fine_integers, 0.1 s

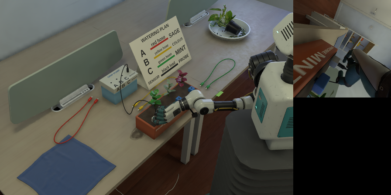R 448 -290 132, 87 -42 -26, 40 91 -13, 17, tips 17 25 106, 18 70 107, 7 44 68, -10 41 59, -22 40 54. Base. Camera 539 856 1296, -4 -74 -68, -100 5 0
44786,-28978,13245,2925,18342,-4047,1739,1741,2470,10595,1755,6984,10734,678,4433,6818,-997,4088,5916,-2170,4045,5436,0,0,0

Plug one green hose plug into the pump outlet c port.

44274,-28757,13330,2923,18338,-4048,1562,1719,2589,10629,1658,6917,10759,578,4333,7318,-997,4073,6062,-2091,3902,5748,-3,-3,7
